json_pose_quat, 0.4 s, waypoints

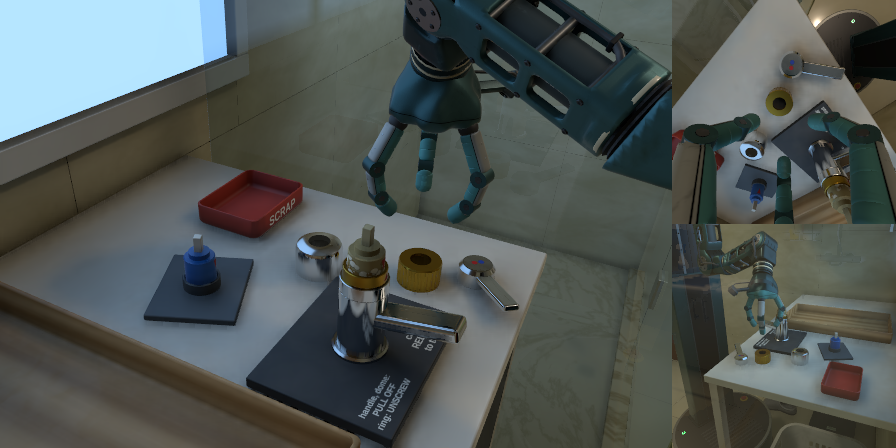R 389 -10 122, 1 0 -100, -68 74 -1, 64, tips 0 -41 152, 35 20 152, -35 20 152. Base. Camera -2 442 434, 66 -55 -51, -63 -78 4
{"arm": {"position": [0.389, -0.010, 0.122], "rotation": [0.003, -0.364, 0.932, -0.002], "gripper": 0.064, "thumb": [0.000, -0.041, 0.152], "index": [0.035, 0.020, 0.152], "middle": [-0.035, 0.020, 0.152]}, "base": [0.000, 0.000, 0.000]}

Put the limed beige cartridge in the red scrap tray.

{"arm": {"position": [0.359, 0.064, 0.183], "rotation": [-0.001, -0.423, 0.906, 0.001], "gripper": 0.065, "index": [0.036, 0.020, 0.152]}}
